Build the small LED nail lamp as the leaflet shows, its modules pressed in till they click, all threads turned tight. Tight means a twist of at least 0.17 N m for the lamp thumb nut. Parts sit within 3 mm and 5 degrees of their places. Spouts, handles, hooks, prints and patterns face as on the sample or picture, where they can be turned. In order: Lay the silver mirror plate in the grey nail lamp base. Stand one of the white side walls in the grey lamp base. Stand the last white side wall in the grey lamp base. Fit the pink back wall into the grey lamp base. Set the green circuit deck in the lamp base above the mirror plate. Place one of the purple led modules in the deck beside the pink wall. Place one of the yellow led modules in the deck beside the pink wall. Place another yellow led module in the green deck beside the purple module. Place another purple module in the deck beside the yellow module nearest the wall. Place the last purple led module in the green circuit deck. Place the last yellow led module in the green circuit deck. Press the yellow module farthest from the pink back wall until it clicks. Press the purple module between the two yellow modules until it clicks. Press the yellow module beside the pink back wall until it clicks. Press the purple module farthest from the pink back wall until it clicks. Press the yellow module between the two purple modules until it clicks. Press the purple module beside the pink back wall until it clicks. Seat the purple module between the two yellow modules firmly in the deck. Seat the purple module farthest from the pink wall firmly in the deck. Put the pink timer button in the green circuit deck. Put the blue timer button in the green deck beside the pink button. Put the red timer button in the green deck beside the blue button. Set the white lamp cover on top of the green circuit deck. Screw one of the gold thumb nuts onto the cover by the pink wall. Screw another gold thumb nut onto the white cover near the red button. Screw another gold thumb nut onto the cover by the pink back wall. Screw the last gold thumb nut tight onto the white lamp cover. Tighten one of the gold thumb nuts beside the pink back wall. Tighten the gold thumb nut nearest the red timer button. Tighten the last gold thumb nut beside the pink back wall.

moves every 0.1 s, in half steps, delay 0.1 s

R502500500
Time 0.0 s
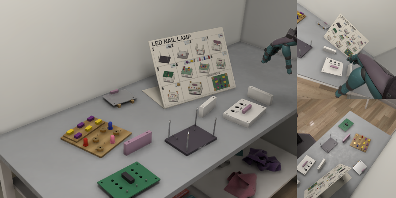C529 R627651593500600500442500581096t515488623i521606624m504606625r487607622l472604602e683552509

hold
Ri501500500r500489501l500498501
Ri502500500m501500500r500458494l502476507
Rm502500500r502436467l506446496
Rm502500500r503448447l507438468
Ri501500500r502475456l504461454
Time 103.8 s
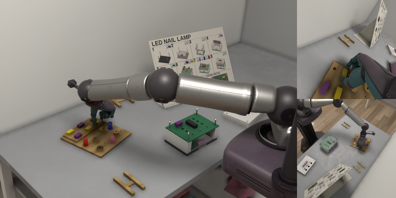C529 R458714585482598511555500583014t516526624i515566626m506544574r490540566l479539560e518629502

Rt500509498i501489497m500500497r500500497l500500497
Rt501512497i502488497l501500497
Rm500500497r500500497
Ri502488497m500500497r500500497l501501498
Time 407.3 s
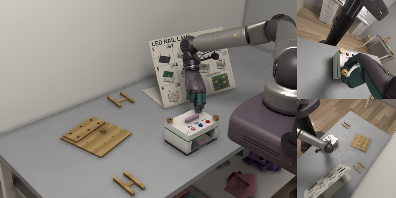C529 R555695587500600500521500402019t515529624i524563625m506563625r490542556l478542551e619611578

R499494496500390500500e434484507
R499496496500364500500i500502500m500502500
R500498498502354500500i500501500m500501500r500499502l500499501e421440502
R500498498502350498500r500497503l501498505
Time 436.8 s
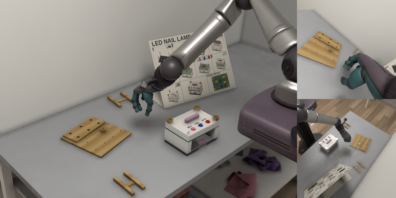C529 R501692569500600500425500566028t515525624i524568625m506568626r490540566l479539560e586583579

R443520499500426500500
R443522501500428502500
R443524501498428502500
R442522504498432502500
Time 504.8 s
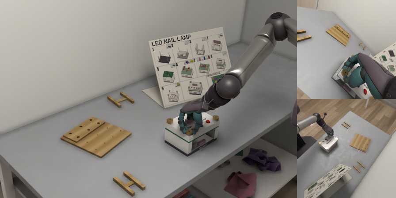C529 R544695543500600500420500560014t507532623i524561625m505562624r490540560l479540554e622614594

R499498496500512500500t517525491r500501498l500501498
hold
Rt518525490r500501498l500501499
hold
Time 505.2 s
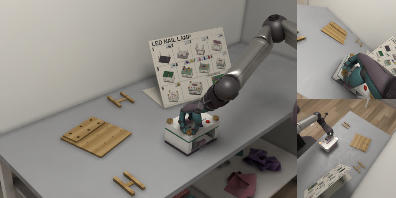C529 R544695544500600500425500566014t508532623i525561625m505562625r490541557l478541552e620615592

Rt510514496i498494498m500493497r500501500
R497494495t500501500i500499500m500499500r500499501l500499500
R497490495t499498500i500502500m500502500
R499488496t500496500i500504500m500504500
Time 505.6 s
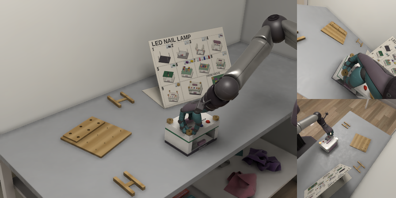C529 R544695543500600500425500566016t507531623i525561625m505563625r490541557l478541552e619615592

Rt501496500i500505500m500504500
Ri500503500
Rt502497500m500501500r500500501l501500501
R502498500t505498500i500501500r500500502l500500503
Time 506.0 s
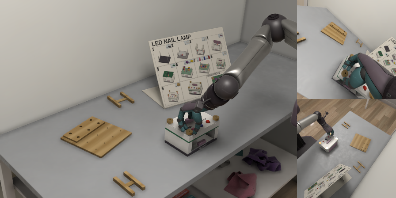C529 R543694543500600500425500567025t507527623i525566625m505567625r490541557l478541552e619615592

Rt506499501i499501500m501501500r500501505l500499503
Rt505500501i499502500r500499504l501499506
R502498500500496500500r500500503l501499504
R505500503500462500500t502500500r500500502l501499504e533482514
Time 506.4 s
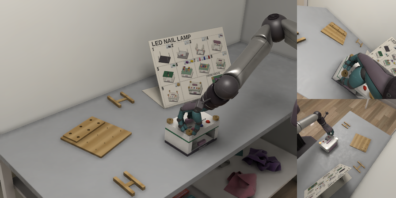C529 R543694543500600500425500567027t513525624i524567625m506568625r491540562l479539556e619615592

R507500507500420500500t501500500r500500502l500500502
R508500509500386500500e586428530
R507498507500374500500t501505500i500497500m500496500r499500503e569400519
R505500505500402502500i500490500m500495500
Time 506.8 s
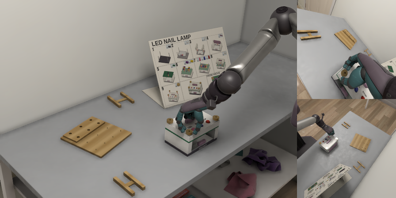C529 R544694544501600500405501530027t514525624i524568625m506568625r491540564l479539559e626609595

R503504504499442504500
Rt500504500i500501500m500495500
Rt500499500m500495500
R504502499500512500500t500503499i499496499m500499500
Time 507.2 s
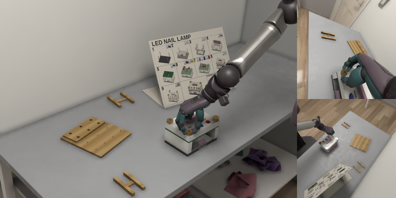C529 R544695544500600500400500497019t515529625i524564626m506563625r490540566l479539559e631599596

R501502496500532500500t501512496i499489498m500495497r500500498l500500498
R500502492500554500500t502522492i498485496m499491495r500500497e488564502
R500500490500570500500t503525491i498485496m499489495l501500497e473574495
R500500490500578500500r500500497e459576488
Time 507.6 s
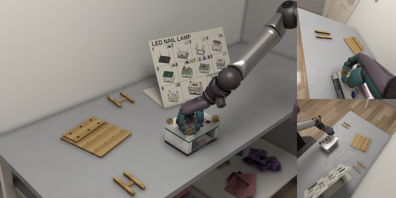C529 R544695544500600500401500510017t514530624i524562625m506562625r490540565l478539558e631603597

R498500492500580500500t506524491m500489495r500500497l501501498e447564482
R499498494500576500500t509524491i497489496l501501498e445554479
R499498496500566500500t511524491m500487494r500500497l500500498
R499498496500546500500t514524491l500500498
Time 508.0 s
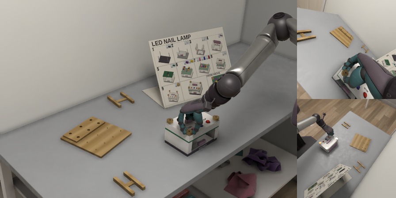C529 R544695543500600499416500554015t507531623i524559625m506563625r490540561l479540555e625614595

R502498498502526500500
Rt517524492r500501497l500501498
R502498498500506500500
Rt518524491l500501498
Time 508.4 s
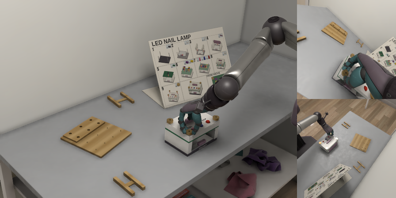C529 R544695543500600500425500566015t507531623i524559625m507563625r490541558l478541553e620617592

hold
Rt510514496i498494498m499492497
R499494496t499502500i500499500m500499500l500500501
R499492496t498498500i500502500m500502500r500500501
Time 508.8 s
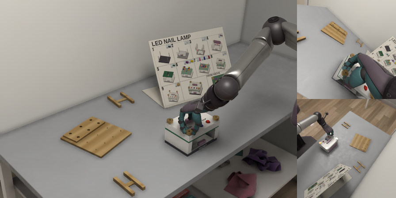C529 R544695543500600500425500566016t509531623i524560625m507563625r490541557l478541551e620617592

R502490498t499496500i500504500m500504500
R502490500t502495500i500507500m500505500r500500502l500500501
Rt506496500i500507500r500498503l500500503
Rt506498501i500504500m500501500r500499506l501498505
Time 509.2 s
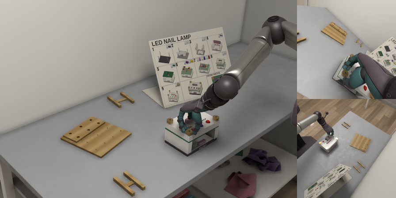C529 R543694543500600500425500567026t508526624i524565625m507569626r490541559l478541553e620617592

R502498500t505500501m500499500l501499503
Rl500500502
Rt502501500r500500502l500500502
R502496500r500500502
R506482499
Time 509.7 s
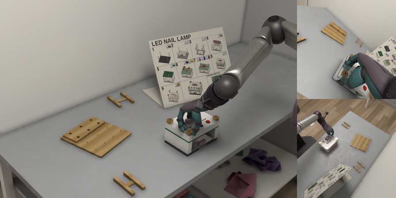C529 R543694543500600500425500567028t514525625i524568625m507568626r490540564l478540557e620616592

R512464498500496500500e511482506
R532454498500488502500l501499501e536470517
R558454503500476502500e566464525
R577462517500462502500e607450535
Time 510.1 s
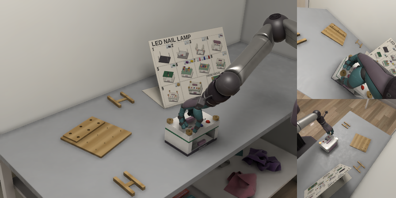C529 R544691543500600500425500566027t515526624i524568625m507568626r490540566l478540559e621614593

R587474536502448500500e642444537
R578484564502440500500
R563494589500436500500
R539502611500436500500
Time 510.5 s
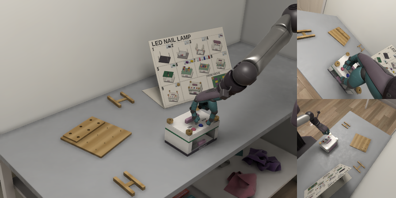C529 R557685547500600501410499544027t515526624i524568625m507568626r490540566l479539559e641605599

R519510625498440500500e586390483
R498514631498446502500e523378473
R483516628498454502500e446356456
R474514613501464504500
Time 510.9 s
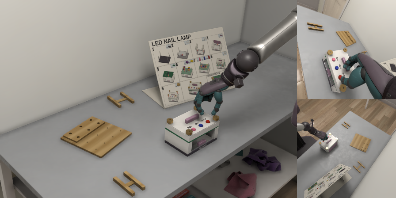C529 R562687566501600500401501512027t515526624i524568625m507568626r490540566l479539559e657588597

R468508596501474506500
R469504578503482505500
R475504558503486504500
R485508538
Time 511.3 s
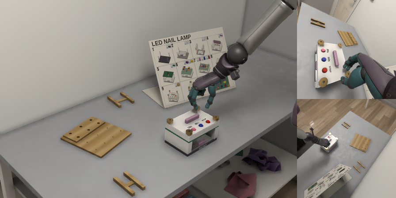C529 R558690582499600500400499494027t515526624i524568625m507568626r490540566l479539559e636566586

R494508522500494500500
hold
hold
hold
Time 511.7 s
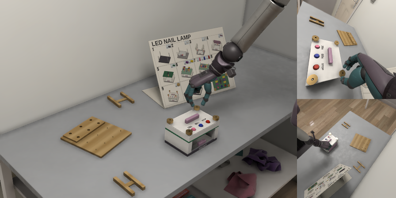C529 R555691587499600500401499490027t515526624i524568625m507568626r490540566l479539559e627564582

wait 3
R502500498
hold
R502500498
hold
hold
R500510500500508500500
R500520500500514500500t500505500i499495500m499494500
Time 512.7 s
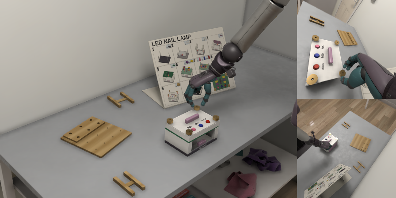C529 R555691587499600500401499490027t515526624i524568625m507568626r490540566l479539559e626564582

R502524500500514498500
R504520499i500495500m500494500
Rt500499500i500499500m500494500
R502508498500504500500t501509498i499495499m500496498r500501499l500500499
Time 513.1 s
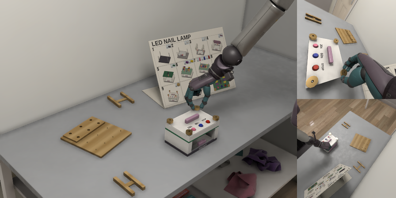C529 R555695587500600500400500496020t515529625i524564626m506563626r490540566l479539559e630569586

R503506495500512500500t502519494i498491497m499492496r500500497l500500498e575560546
R505504493500524500500t503526490i498488496m499490494l501500497e624608569
R505502493500538500500r500500497
R501500494500554500500t506525491i499489496m500488495r500500497l501501497
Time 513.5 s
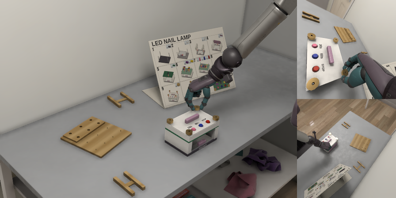C529 R555696587500600500400500501016t513531624i523562625m505562625r490540564l479539558e639576592

R499500494500570502500t507523492m500486495r500500497
R497498495500580502500m500485494r500500497l500500498e547634521
R497498495500582502500t510523492r500500497l500500498
R495498495500576502500e489582506
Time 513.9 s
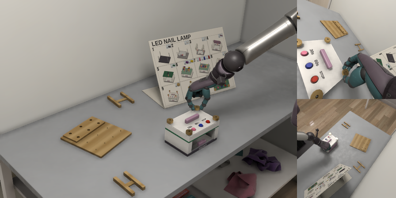C529 R555696586500600500406500533015t508532623i525561625m505563625r490540560l479540555e656598599

R495498495500562502500t514523492r500501498l500501498
R497498496502540502500
hold
R500498498t513525491i498493498r499501499l500501499
